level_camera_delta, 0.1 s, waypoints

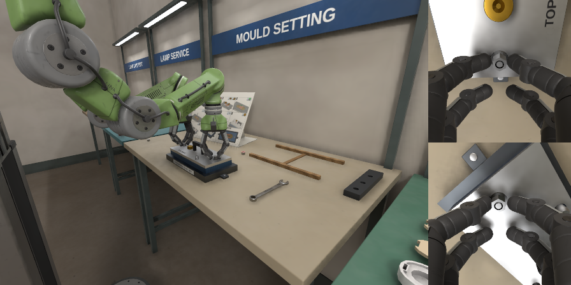R -6 255 705, 0 100 0, -100 0 -2, 14, tips 19 -14 147, 18 16 147, -18 15 147, -18 -16 147. L -152 255 878, 0 100 0, -83 0 -56, 15, tips 19 15 147, 18 -16 146, -18 -15 147, -18 15 147. Base. Camera 325, -1 29 96, 100 3 0

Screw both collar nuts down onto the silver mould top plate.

R500500500500501500486t500501499i500494499m500494499r500506499 L500500500500501500493t500495500i500504500m500505500r500495500 B500500500
